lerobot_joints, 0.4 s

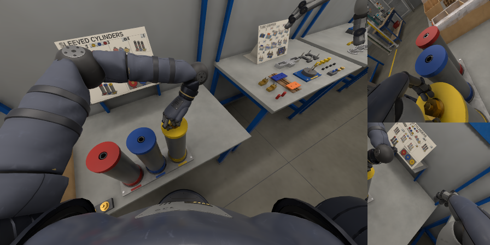R joints 129 67 -96 84 -62 87 160, 501 -360 1368, -1 0 -100, 71 70 0, 96, tips 15 -32 111, 21 124 112, 4 125 112, -12 126 109, -30 121 88. L joints 97 7 -105 86 116 -109 -150, 426 42 1071, 0 0 -100, 67 -74 0, 38, tips 15 -20 124, 24 -72 125, 7 -73 125, -10 -43 57, -22 -42 51. Torso joints 804. Base. Head 0 55. Camera 122 -1 1505, 57 0 -82, 0 -100 0
{"right_j1.pos": 129.3, "right_j2.pos": 66.5, "right_j3.pos": -95.8, "right_j4.pos": 84.5, "right_j5.pos": -62.1, "right_j6.pos": 87.2, "right_j7.pos": 160.0, "right_grip.pos": 100, "right_thumb_x.pos": 15.4, "right_thumb_y.pos": -32.1, "right_thumb_z.pos": 110.9, "right_index_x.pos": 21.3, "right_index_y.pos": 124.5, "right_index_z.pos": 111.8, "right_middle_x.pos": 3.5, "right_middle_y.pos": 124.8, "right_middle_z.pos": 112.2, "right_ring_x.pos": -12.0, "right_ring_y.pos": 126.3, "right_ring_z.pos": 109.1, "right_little_x.pos": -29.5, "right_little_y.pos": 121.4, "right_little_z.pos": 87.8, "left_j1.pos": 96.5, "left_j2.pos": 6.6, "left_j3.pos": -105.3, "left_j4.pos": 85.5, "left_j5.pos": 116.0, "left_j6.pos": -108.6, "left_j7.pos": -149.8, "left_grip.pos": 39, "left_thumb_x.pos": 15.1, "left_thumb_y.pos": -19.5, "left_thumb_z.pos": 124.3, "left_index_x.pos": 23.7, "left_index_y.pos": -71.9, "left_index_z.pos": 125.4, "left_middle_x.pos": 6.5, "left_middle_y.pos": -73.0, "left_middle_z.pos": 124.7, "left_ring_x.pos": -10.1, "left_ring_y.pos": -42.6, "left_ring_z.pos": 56.5, "left_little_x.pos": -22.1, "left_little_y.pos": -41.7, "left_little_z.pos": 51.3, "t1.pos": 804.5, "forward.pos": 0.0, "left.pos": 0.0, "turn_left.pos": 0.0, "pan.pos": -0.1, "tilt.pos": 55.0}

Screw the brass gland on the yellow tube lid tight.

{"right_j1.pos": 129.5, "right_j2.pos": 66.3, "right_j3.pos": -95.7, "right_j4.pos": 84.1, "right_j5.pos": -62.1, "right_j6.pos": 87.5, "right_j7.pos": 160.0, "right_grip.pos": 100, "right_thumb_x.pos": 15.3, "right_thumb_y.pos": -32.2, "right_thumb_z.pos": 110.9, "right_index_x.pos": 21.3, "right_index_y.pos": 124.5, "right_index_z.pos": 111.7, "right_middle_x.pos": 3.6, "right_middle_y.pos": 124.9, "right_middle_z.pos": 112.2, "right_ring_x.pos": -12.0, "right_ring_y.pos": 126.3, "right_ring_z.pos": 109.2, "right_little_x.pos": -29.5, "right_little_y.pos": 121.6, "right_little_z.pos": 87.8, "left_j1.pos": 95.3, "left_j2.pos": 16.0, "left_j3.pos": -104.0, "left_j4.pos": 83.9, "left_j5.pos": 130.0, "left_j6.pos": -94.3, "left_j7.pos": -116.7, "left_grip.pos": 44, "left_thumb_x.pos": 15.2, "left_thumb_y.pos": -18.1, "left_thumb_z.pos": 124.2, "left_index_x.pos": 23.7, "left_index_y.pos": -75.7, "left_index_z.pos": 125.4, "left_middle_x.pos": 6.5, "left_middle_y.pos": -75.0, "left_middle_z.pos": 124.7, "left_ring_x.pos": -10.0, "left_ring_y.pos": -41.6, "left_ring_z.pos": 63.7, "left_little_x.pos": -22.0, "left_little_y.pos": -40.6, "left_little_z.pos": 57.2, "t1.pos": 801.8, "forward.pos": 0.0, "left.pos": 0.0, "turn_left.pos": 0.0, "pan.pos": 0.0, "tilt.pos": 55.0}
